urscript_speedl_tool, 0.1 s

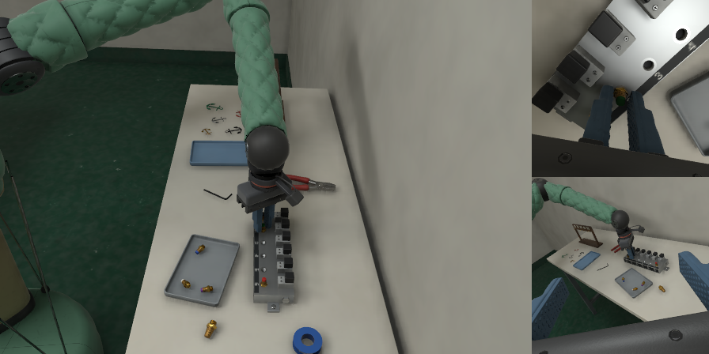R -356 336 260, 64 19 74, 74 9 -67, 110. L 27 715 729, 0 100 0, -85 0 -52, 16. Camera 1563, 3 62 78, 100 -5 0

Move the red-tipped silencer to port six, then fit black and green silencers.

speedl(in_tool([0.000, 0.000, 0.000, 0.00, 0.00, 0.00]), a=5) # right
rq_move(0) # right
speedl(in_tool([0.000, 0.000, 0.000, 0.00, 0.00, 0.00]), a=5) # left
rq_move(200) # left
